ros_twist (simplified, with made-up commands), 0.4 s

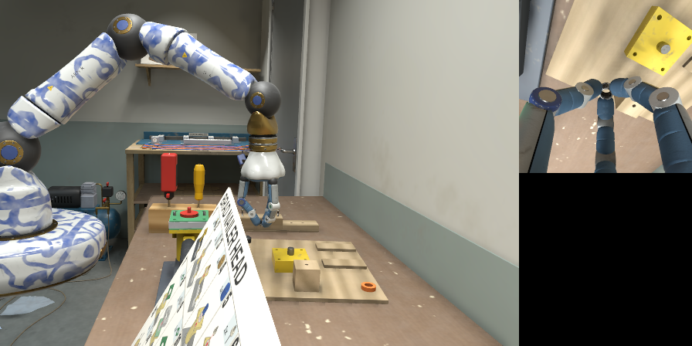R 578 -59 139, 4 0 -100, 99 -12 4, 9, tips 0 -12 146, 12 7 146, -10 6 147. Base. Camera 440 -921 400, 14 97 -18, 99 -14 3

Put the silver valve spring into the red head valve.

twist: {linear: {x: -0.227, y: 0.024, z: 0.094}, angular: {x: 0.01, y: 0.00, z: -0.07}}
gripper: {position: 0.000}
thumb: {thumb_x: 0.000, thumb_y: 0.000, thumb_z: 0.000}
index: {index_x: 0.000, index_y: 0.000, index_z: 0.000}
middle: {middle_x: 0.000, middle_y: 0.000, middle_z: 0.000}
cmd_vel: {linear: {x: 0.000, y: 0.000}, angular: {z: 0.000}}
